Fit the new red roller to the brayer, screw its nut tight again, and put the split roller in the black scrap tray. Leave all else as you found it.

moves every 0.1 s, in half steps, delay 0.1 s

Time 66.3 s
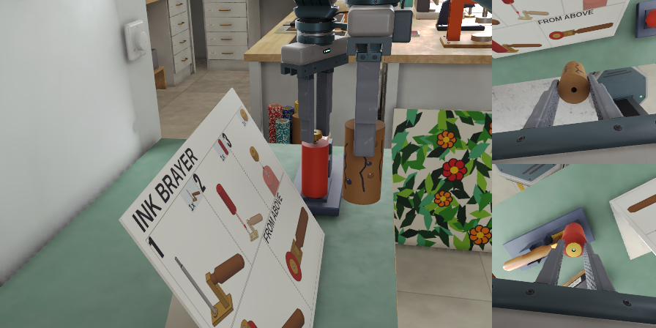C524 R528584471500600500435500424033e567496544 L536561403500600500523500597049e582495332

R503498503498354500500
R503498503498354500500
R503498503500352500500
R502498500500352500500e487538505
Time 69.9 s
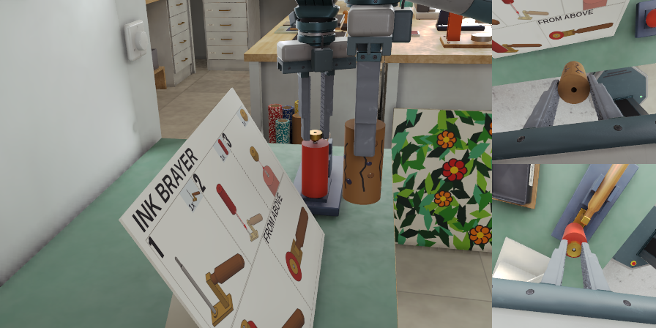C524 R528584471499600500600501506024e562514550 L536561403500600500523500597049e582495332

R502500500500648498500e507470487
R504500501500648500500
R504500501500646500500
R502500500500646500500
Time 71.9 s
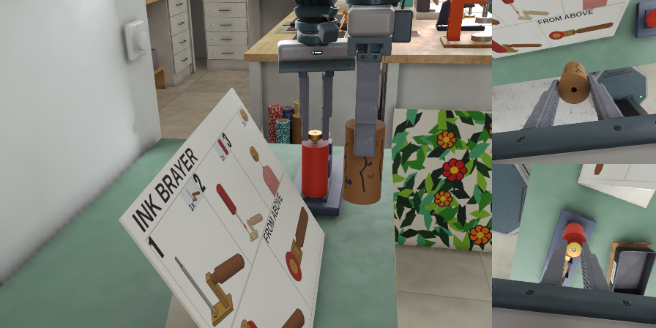C524 R528584471500600500400500503024e571489540 L536561403500600500523500597049e582495332

R504500501500408500509
R503498503500370500500
R501496504498358500500
R501496504498354500500
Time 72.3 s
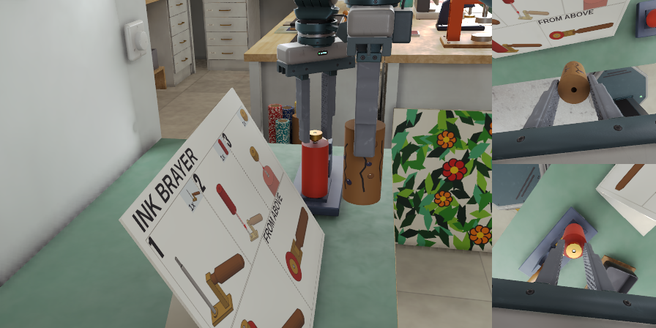C524 R528584471500600500410500456033e569493542 L536561403500600500523500597049e582495332

R502498502500354500500
R502498502500354502500e483544513
R502498500500354502500
R504498501500352500500
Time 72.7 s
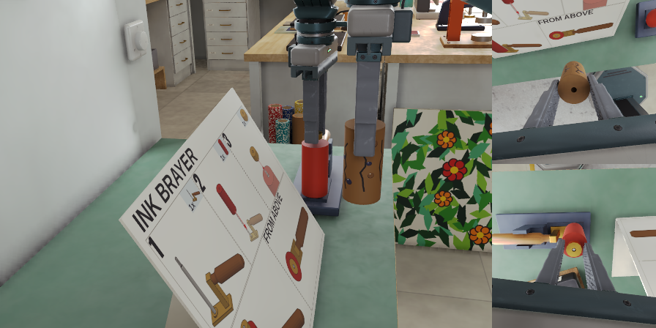C524 R528584471500600500471500404033e566500546 L536561403500600500523500597049e582495332

R503498503500352500500
R502500502500352500500
R502500502498354500500e488538508
R502498500498354500500
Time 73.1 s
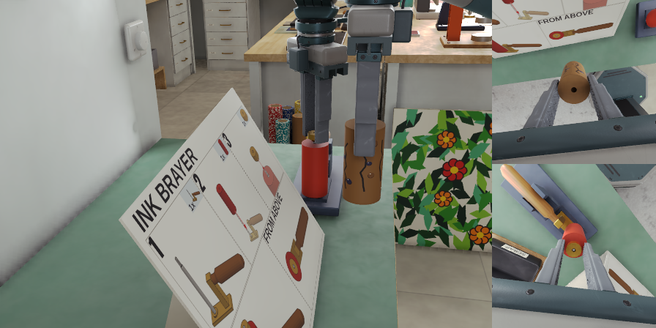C524 R528584471500600500551500414033e564507548 L536561403500600500523500597049e582495332

R503498503500354500500
R502498502500354502500
R503498503500352500500
R502498500500352500500
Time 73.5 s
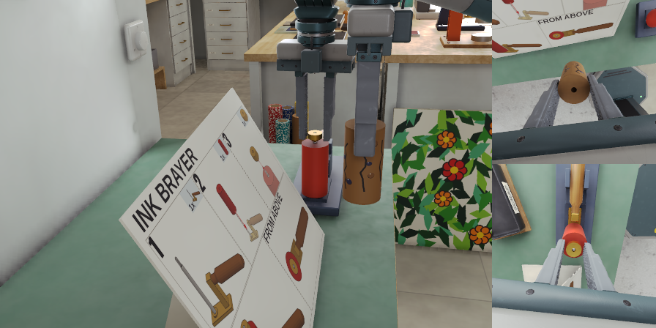C524 R528584471500600500598500478033e562512549 L536561403500600500523500597049e582495332

R504498501500352500500e492530500
R502498500500354500500
R503498503500354500500
R502500500500354500500
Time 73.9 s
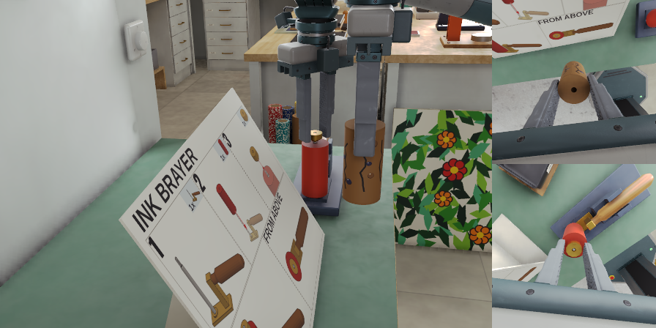C524 R528584471500600500582500557033e561517550 L536561403500600500523500597049e582495332

R502500502500352500500
R502498500500352500500e495520497
R503498503500352500500
R504496501500354500500
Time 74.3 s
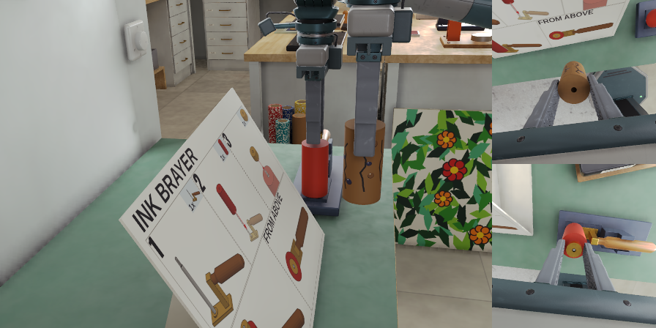C524 R528584471500600500514500599033e560521550 L536561403500600500523500597049e582495332

R504498501500354500500
R504500501500354500500
R502500502500368500467
R502498502500444500500
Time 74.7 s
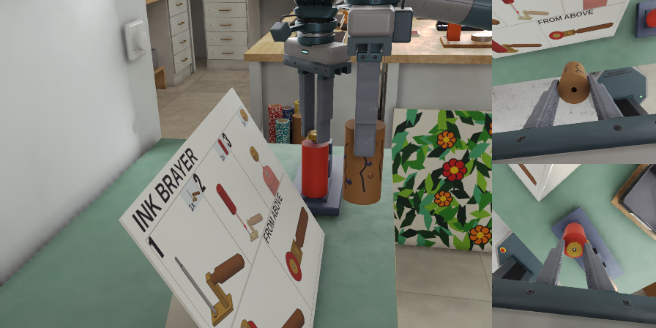C524 R528584471500600500438500578033e559524550 L536561403500600500523500597049e582495332

R502498502500532500500
R504498501500602500500e502484498
R504498501500634500500
R504498501500644500500
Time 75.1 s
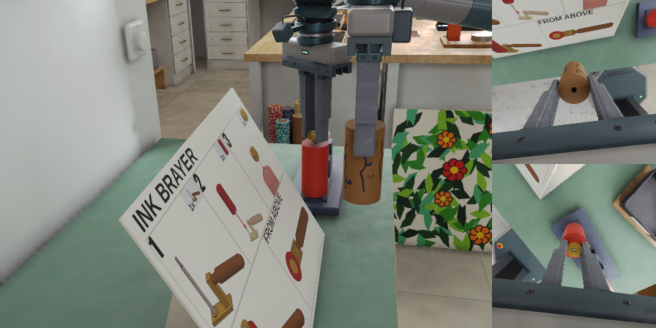C524 R528584471500600500449500586024e559525550 L536561403500600500523500597049e582495332

R502498502500646500500
R502498502500646500500
R502498502500646500500
R504498501500646500500e505476497
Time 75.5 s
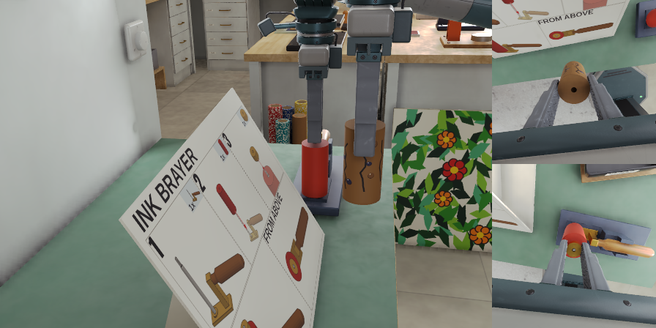C524 R528584471500600500527500596024e560521550 L536561403500600500523500597049e582495332

R504498501500648500500
R504498501500648500500
R504498501500648500500
R502498500500646500500
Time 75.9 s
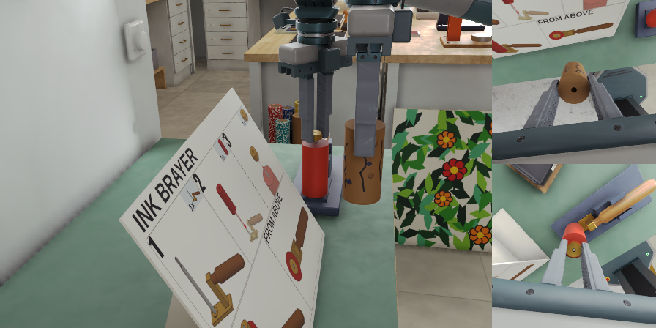C524 R528584471500600500589500545024e561517550 L536561403500600500523500597049e582495332

R502498500500646498500e506472491
R504498501500648500500
R504498501500648500500
R504498501500648500500
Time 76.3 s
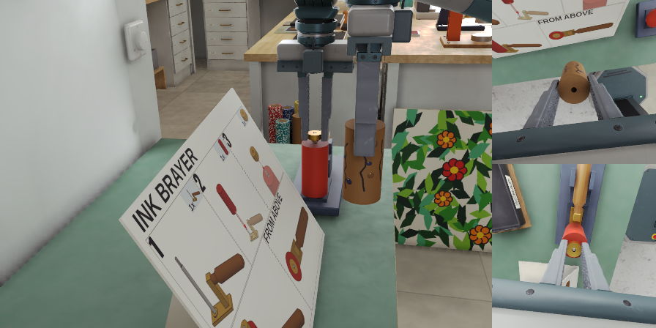C524 R528584471500600500594500466024e562513549 L536561403500600500523500597049e582495332

R502498502500646498500
R502498502500646498500
R504498501500648500500e509466486
R504500501500648500500
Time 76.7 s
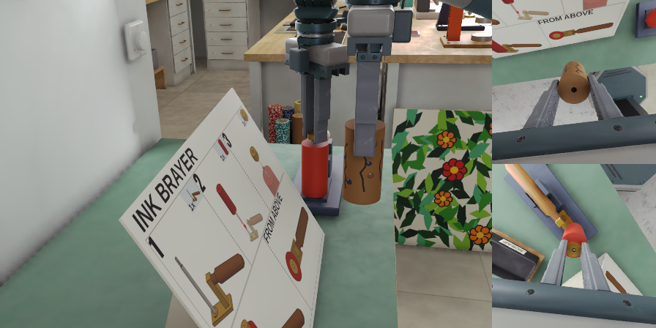C524 R528585471500600500539500408024e563508548 L536561403500600500523500597049e582495332

R504500501500648500500
R502500500500646500500
R502500500500646500500e513460478
R502500500500646500500
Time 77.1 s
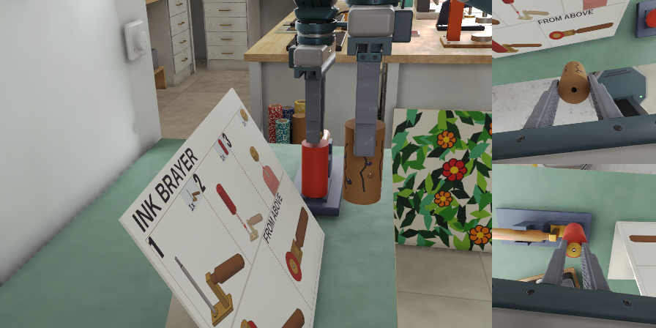C524 R528585471500600500459500409024e565502546 L536561403500600500523500597049e582495332

R502500500500648500500
R502500500500648500500
R502500500500640500500
R502500500500602500500
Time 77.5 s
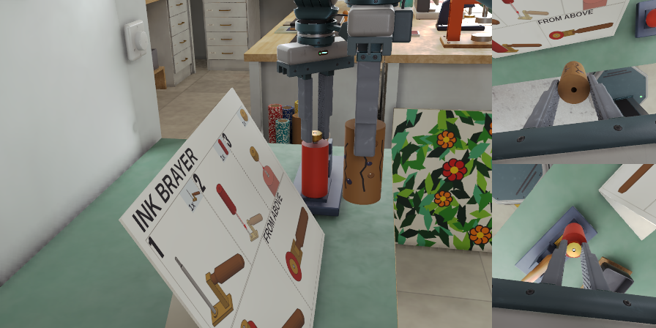C524 R528585471500600500405500468024e568494543 L536561403500600500523500597049e582495332

hold
hold
hold
hold
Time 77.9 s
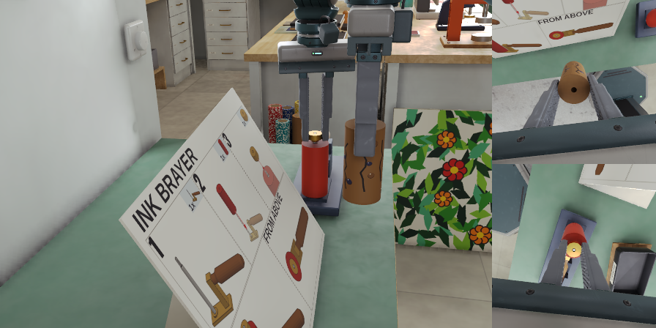C524 R528585471500600500400500502024e570490540 L536561403500600500523500597049e582495332

hold
R504498501500454500510
R504498501500408500509
R502498502500372500500
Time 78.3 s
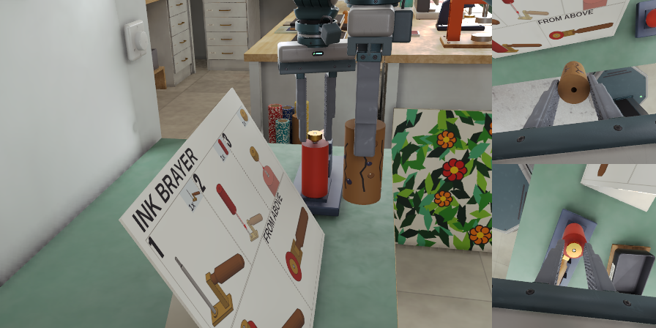C524 R528585471500600500400500492033e570490540 L536561403500600500523500597049e582495332

R501498504500358500500
R501498504498354500500
R503498503498354500500e482544517
R502498502500354500500
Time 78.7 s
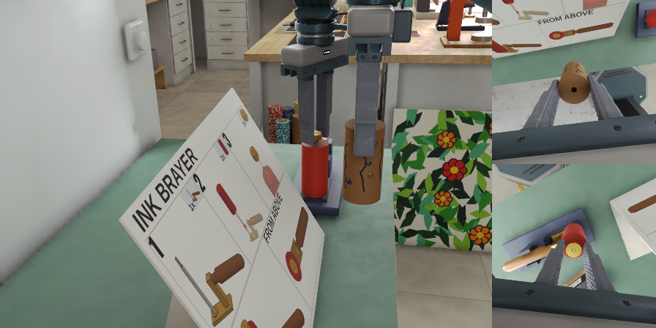C524 R528585471501600500435500424033e567498544 L536561403500600500523500597049e582495332

R502498502500354502500
R502498500500352502500
R504500501498352500500
R503500503500352500500
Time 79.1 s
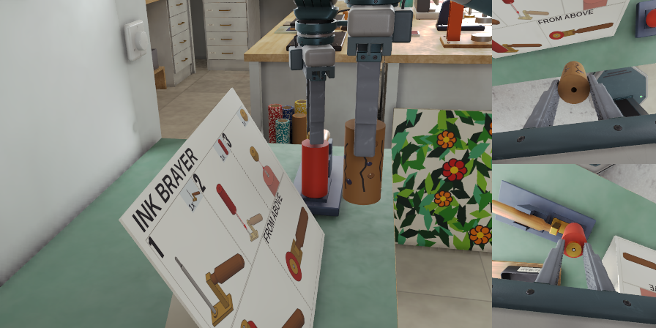C524 R528585471500600500512500401033e564504547 L536561403500600500523500597049e582495332

R503500503500354500500
R502498502500354500500
R502498502500354500500e491534504
R502498500500354500500
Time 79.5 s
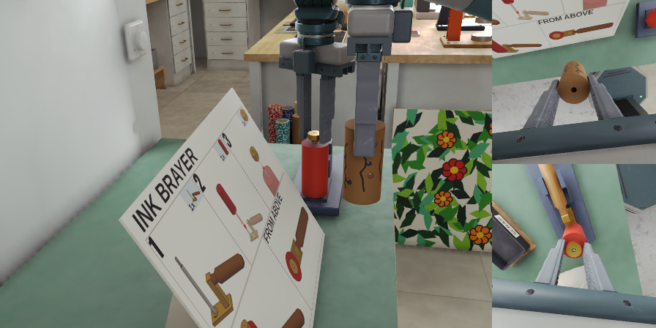C524 R528585471500600500581500441033e562511549 L536561403500600500523500597049e582495332

R502498502500354500500
R504498501498352500500
R503498503498352500500e493528503
R503498503500352500500
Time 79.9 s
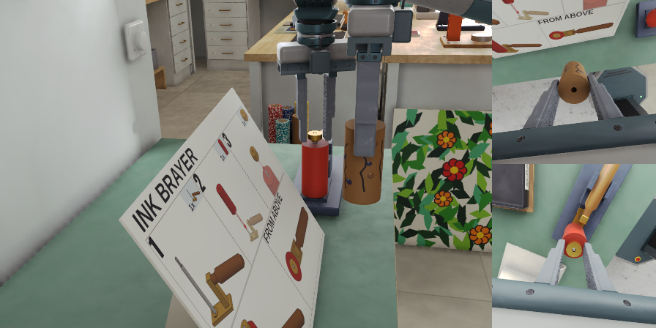C524 R528585471500600500598500519033e561516549 L536561403500600500523500597049e582495332

R502498500500354500500
R502498500500354500500
R502498500500354500500
R504500501500352500500
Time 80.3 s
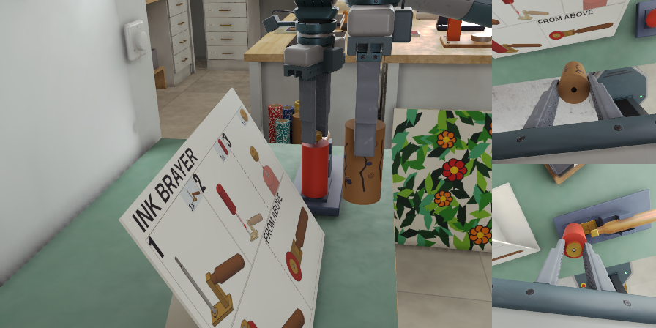C524 R528585471500600500553500585033e560520550 L536561403500600500523500597049e582495332

R503500503500352500500e495522497
R502498502500352502500
R504498501500354500500
R504498501500354500500
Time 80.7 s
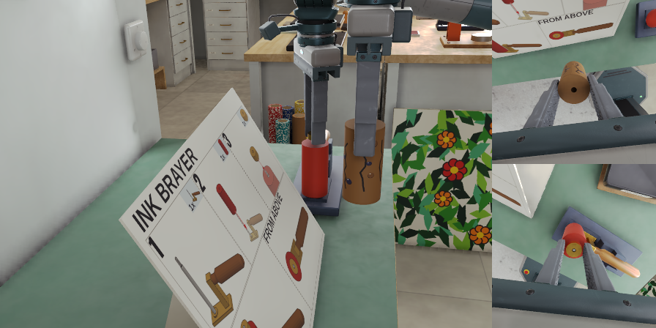C524 R528585471500600500474500596033e560523550 L536561403500600500523500597049e582495332

R502498500500368500467
R502498502500444500500
R502498502500532500500
R502498500500602500500e502484498
